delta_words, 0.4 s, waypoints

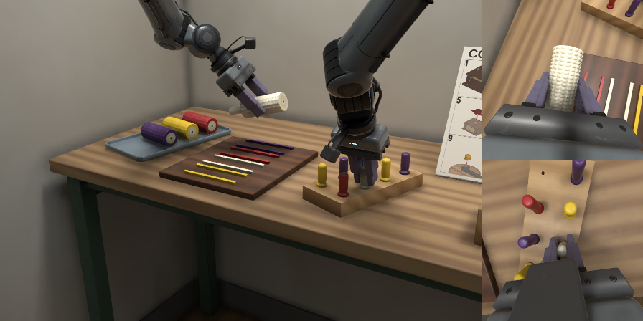R 235 405 969, 24 91 34, 82 0 -58, 17. L 43 327 1252, 66 75 -8, -41 27 -87, 46. Base. Camera 459, -1 35 94, 100 3 0

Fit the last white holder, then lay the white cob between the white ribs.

R up 11 tipaway 0 close 17 L right 0 close 10 B500500500
